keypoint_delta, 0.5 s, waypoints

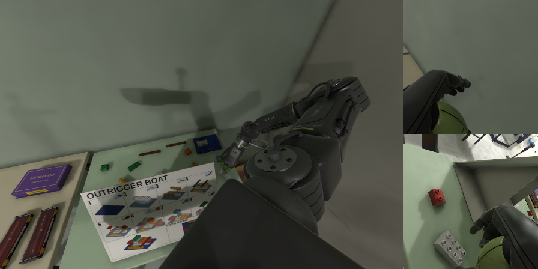R 129 619 369, -17 98 12, -60 0 -80, 37, tips 15 11 124, 15 82 125, 6 43 74, -10 40 66, -22 39 60. L -529 133 151, 23 37 90, 97 -3 -23, 96, tips 15 12 123, 21 -106 124, 4 -106 125, -13 -107 122, -28 -104 102. Base. Head -50 46. Camera 689, 0 72 70, 100 0 0

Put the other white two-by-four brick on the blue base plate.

R499505493514500501498500515t500500500m500500500r500500500l500500500 L500501501499499499499499499
